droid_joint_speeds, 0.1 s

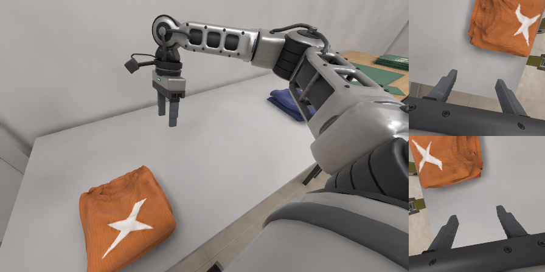R joints 100 44 -91 89 -70 89 -43, 475 -178 1032, -8 24 -97, 100 -2 -9, 70. L joints 88 45 -74 85 -79 100 -48, 483 207 1032, -9 -24 -97, -100 2 9, 70. Torso joints 410. Base. Head -36 42. Camera 108 -49 1290, 60 -44 -67, -59 -81 0

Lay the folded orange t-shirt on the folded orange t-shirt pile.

done
